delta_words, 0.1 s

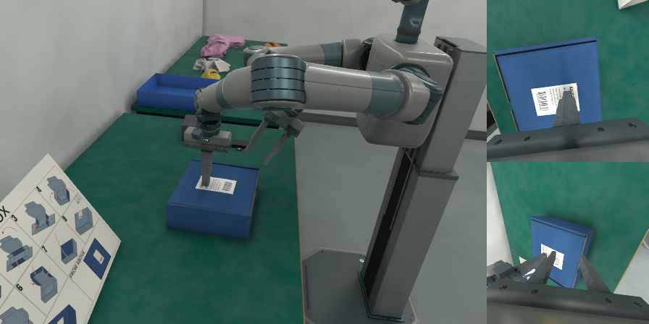R 85 559 1055, -50 85 -19, 87 48 -12, 60. L -68 618 978, -1 100 0, -99 -1 13, 0. Base. Camera 715, 4 48 87, 100 -8 0

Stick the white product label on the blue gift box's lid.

R right 18 up 20 away 47 tipnear 1 tipright 8 L right 41 down 3 near 6 tipright 1 open 1 B500500500
